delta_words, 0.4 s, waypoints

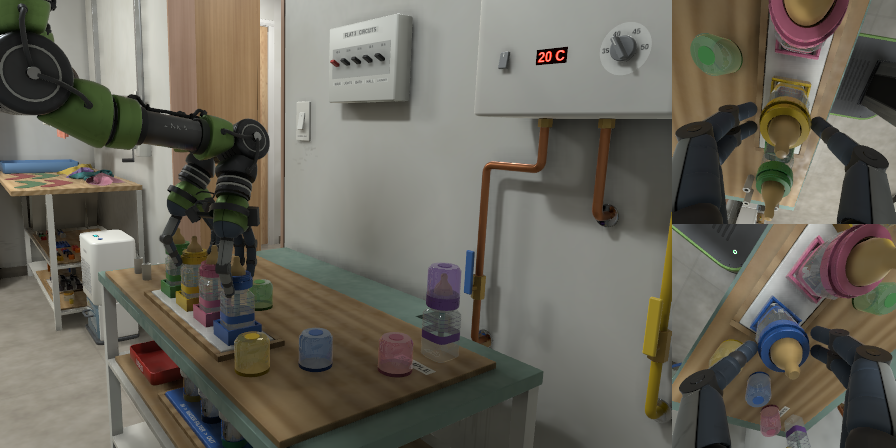R -169 268 907, 3 99 16, 16 -16 97, 58, tips 0 -38 146, 12 37 146, -12 37 147. L -284 268 1071, 6 100 5, -78 8 -63, 59, tips 0 38 146, 12 -37 146, -12 -37 146. Base. Camera 400, 0 18 98, 100 -2 0

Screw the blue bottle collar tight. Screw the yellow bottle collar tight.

R right 0 ccw 23 close 8t500505500i500495500m500495500 L left 1 ccw 23 close 8t500495500i500505500m500505500 B500500500
